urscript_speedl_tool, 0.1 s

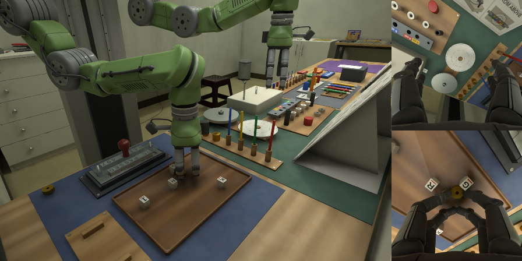R -29 345 456, 0 100 -1, -4 1 100, 19, tips 18 -16 147, 18 18 146, -18 5 142, -18 -7 143. L 241 177 698, 0 100 0, -25 0 -97, 126, tips 18 74 147, 18 -74 147, -18 -74 147, -18 74 147. Base. Camera 1172, -1 45 89, 100 3 0

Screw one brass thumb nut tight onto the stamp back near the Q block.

speedl(in_tool([0.004, -0.008, -0.073, 0.00, 0.00, 0.00]), a=5) # right
rq_move(248) # right
set_thumb([0.000, 0.000, 0.000]) # right
set_index([0.000, 0.000, 0.000]) # right
set_middle([0.000, 0.000, 0.000]) # right
set_ring([0.000, 0.000, 0.000]) # right
speedl(in_tool([0.000, 0.000, 0.000, 0.00, 0.00, 0.00]), a=5) # left
rq_move(0) # left
set_thumb([0.000, 0.000, 0.000]) # left
set_index([0.000, 0.000, 0.000]) # left
set_middle([0.000, 0.000, 0.000]) # left
set_ring([0.000, 0.000, 0.000]) # left
set_base([0.000, 0.000, 0.00])
